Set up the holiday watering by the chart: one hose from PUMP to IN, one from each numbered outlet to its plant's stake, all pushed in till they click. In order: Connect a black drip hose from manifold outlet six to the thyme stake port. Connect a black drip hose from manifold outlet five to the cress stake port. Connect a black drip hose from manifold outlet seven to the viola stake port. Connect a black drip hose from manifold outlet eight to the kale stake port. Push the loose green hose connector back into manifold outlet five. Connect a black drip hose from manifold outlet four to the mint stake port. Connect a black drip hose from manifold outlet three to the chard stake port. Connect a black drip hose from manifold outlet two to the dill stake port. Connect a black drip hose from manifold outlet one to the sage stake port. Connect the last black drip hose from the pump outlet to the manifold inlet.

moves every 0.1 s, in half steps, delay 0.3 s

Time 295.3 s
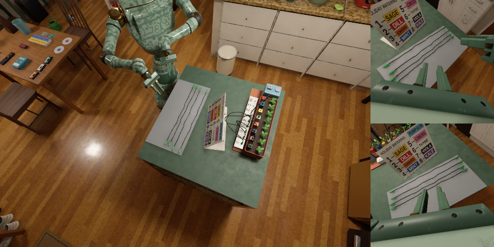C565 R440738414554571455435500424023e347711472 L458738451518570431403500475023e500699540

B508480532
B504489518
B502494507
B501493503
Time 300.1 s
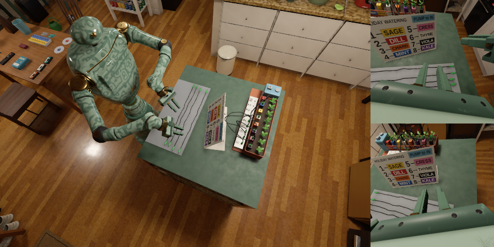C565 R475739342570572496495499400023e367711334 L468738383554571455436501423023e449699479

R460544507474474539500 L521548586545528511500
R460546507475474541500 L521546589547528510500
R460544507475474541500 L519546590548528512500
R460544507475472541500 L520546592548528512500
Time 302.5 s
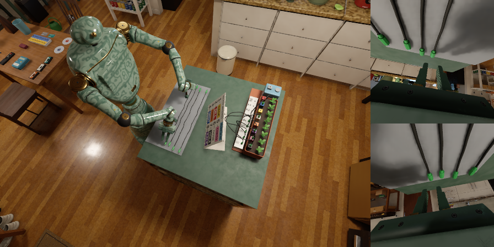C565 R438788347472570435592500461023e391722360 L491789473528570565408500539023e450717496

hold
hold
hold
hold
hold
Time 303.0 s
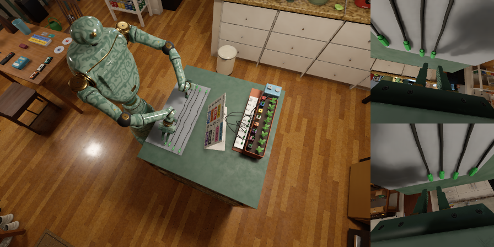C565 R438789347472571435592500461023e391722360 L491790473528570565408500540023e450717496

L499498498
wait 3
R499508498 L501508504500498500500
R498518497500502500500 L503518508
R498530497502502499500 L504530509
R498534497502502499500 L504534509
R499532498 L502534506
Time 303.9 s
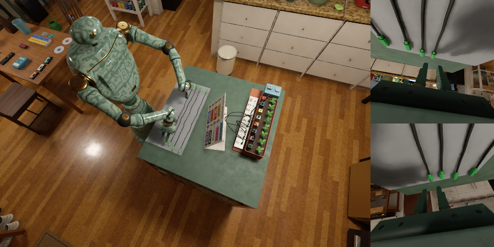C565 R438789346472570435592500461023e391722361 L491790473528570565408500539023e450717495

R499526498 L501526502
R500516500499500498500 L500518500
R498510501 L500510500
L497504500498500501500
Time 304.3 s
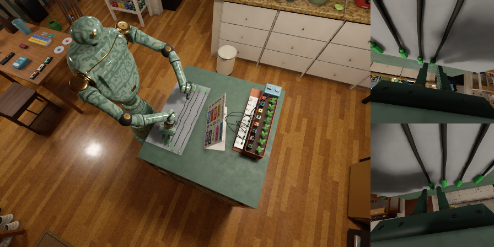C565 R438796346471571436591501459023e391726364 L492797475527570566408500539023e448722494

hold
hold
R500502500500500500478 L498502501500500500477
hold
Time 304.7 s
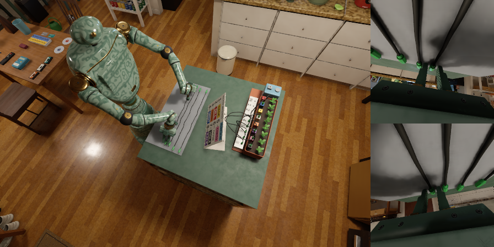C565 R438799345471571435591500459023e391727365 L492800474528570566408500539023e447723493

hold
hold
hold
hold
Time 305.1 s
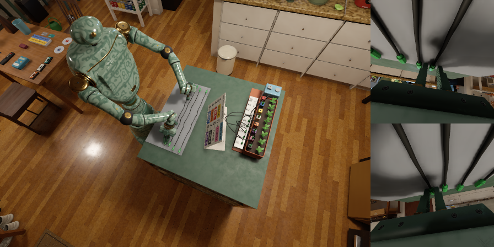C565 R438799345471571435591499459013e391727366 L492800474528571565408500539023e447723493

hold
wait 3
R498486501 L497488500
R500468503 L497468500
R500440503 L499440496
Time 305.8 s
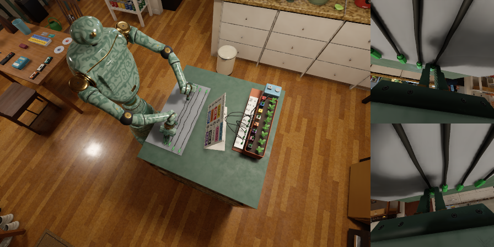C565 R438799345471570435591499459013e391727366 L492800474528571565408500539012e447723493

R500420507503502500500 L498420494497498500500e525444521
R507410517505504496500 L498410494493496500500
R515412531510508490500 L499412496486492501500
R525420554517514480500 L502420496471486501500
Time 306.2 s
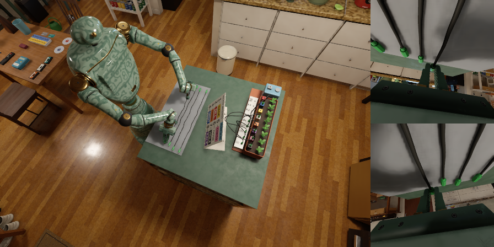C565 R438792346472571435591499459013e391724362 L492793474528571565408500539012e449719495

R535428571526518471500 L505428496460482500500
R542432584532520466500 L505432496453478500500
R545432588534522462500 L504432495450478499500
R548432589536524461500 L507432492447478499500
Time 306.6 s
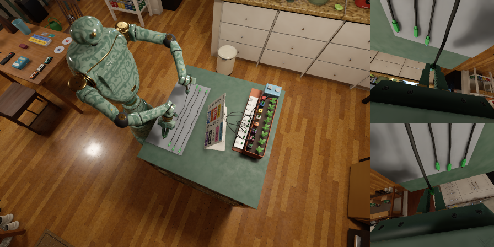C565 R441775353475578443589495455013e391713356 L491776472525578557406505534012e454706504

R548432589536522461500 L507432492447478499500
R548432589536522461500 L507432492448478501500
R550430588536522461500 L507430492448478501500
R551428589536522461500 L508428491447478499500
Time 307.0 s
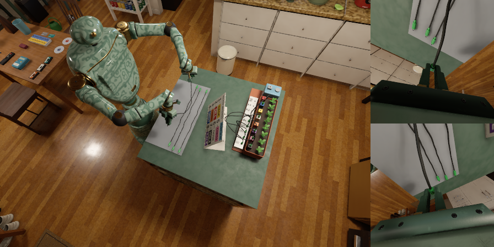C565 R451761371491593465578485440013e393705354 L493762471519594529402515516012e455698521

R551428589538522460500 L508428491449478498500
R551426589536522458500 L508428494449478498500
R550424588535520460500 L510428493447478499500
R550424588535520460500 L510426493447480499500
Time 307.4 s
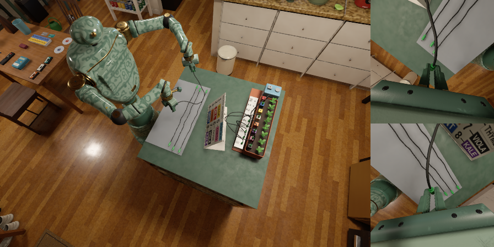C565 R461747389515598489563482424013e393701355 L494747469518598495402518493012e452694537

R550424585535520460500 L510426493448480501500
R549426583536520461500 L508428494450480499500
R543430575533518464500 L509432496454480499500
R533444558526514471500 L508448497464486499500
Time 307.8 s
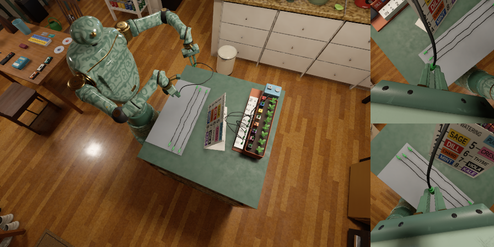C565 R471731407542590508545487412013e395701357 L496732468523590463405513472012e446694549

R521462539517510480500 L503464498477490499500
R511480519 L502484499489496498500
hold
R500498500502500499500 L499498498
